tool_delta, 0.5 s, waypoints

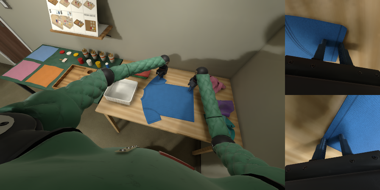R 438 808 591, 0 100 0, -85 0 -53, 34. L 174 807 728, 0 100 0, 72 0 69, 32. Base. Camera 1602, 0 84 55, 100 0 0

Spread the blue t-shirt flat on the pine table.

R500501503500501501497 L500499504499500500500 B500500500
